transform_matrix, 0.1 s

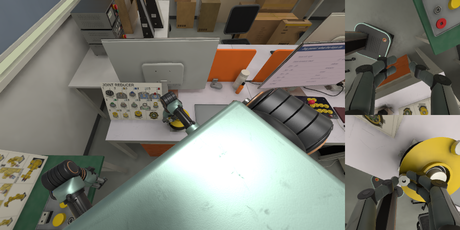R 420 -260 140, 0 -3 -100, -13 -99 3, 15, tips 0 -15 145, 12 16 146, -12 17 146. L 346 229 209, 0 0 -100, 94 34 0, 24, tips 0 21 145, 12 -19 147, -12 -20 146. Base. Camera 106 -41 886, 39 -30 -87, -60 -80 0
right matrix: 0.992 -0.125 -0.004 0.420 -0.125 -0.992 -0.029 -0.260 0.000 0.030 -1.000 0.140; gripper: 0.015; thumb: 0.000 -0.015 0.145; index: 0.012 0.016 0.146; middle: -0.012 0.017 0.146
left matrix: -0.342 0.940 -0.001 0.346 0.940 0.342 0.004 0.229 0.004 0.000 -1.000 0.209; gripper: 0.024; thumb: 0.000 0.021 0.145; index: 0.012 -0.019 0.147; middle: -0.012 -0.020 0.146
base: 0.000 0.000 0.000

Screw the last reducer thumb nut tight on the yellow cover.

right matrix: 0.805 -0.593 -0.015 0.421 -0.593 -0.805 -0.027 -0.261 0.004 0.031 -1.000 0.141; gripper: 0.000; thumb: 0.000 -0.008 0.142; index: 0.012 0.010 0.144; middle: -0.012 0.010 0.144
left matrix: -0.342 0.940 -0.001 0.346 0.940 0.342 0.003 0.230 0.003 0.001 -1.000 0.209; middle: -0.012 -0.020 0.147
